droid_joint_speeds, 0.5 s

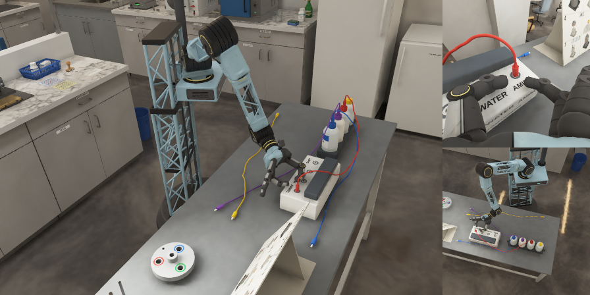R joints 66 59 23 123 11 -71 70, 555 -560 100, 51 -78 -36, -84 -54 -2, 29, tips 0 -27 158, 30 125 157, 0 25 160, -30 124 157. Torso joints 628. Base. Camera 534 -1726 1039, -18 82 -55, 98 18 -6

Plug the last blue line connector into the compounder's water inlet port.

[0.02, -0.26, -0.04, 0.39, -0.05, 0.03, -0.14, 0.81, 0.000, 0.000, 0.000, 0.000, 0.000, 0.000, 0.000, 0.000, 0.000, 0.000, 0.000, 0.000, 0.000, 0.000, 0.000, 0.000]
